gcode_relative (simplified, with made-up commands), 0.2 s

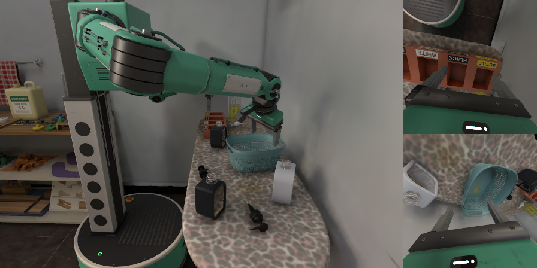R 608 -250 879, 16 42 -89, -68 71 22, 85. L 409 408 818, 0 0 -100, 0 100 0, 110. Base. Camera 429 -1018 1170, -5 94 -35, 100 4 -1

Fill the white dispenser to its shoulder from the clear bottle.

T1 G91 G1 X9.2 Y-48.0 Z-0.3 A2.6 B-4.6 C5.7 S85.0
T2 G91 G1 X0.0 Y-0.3 Z0.2 A0.1 B0.0 C0.0 S110.0
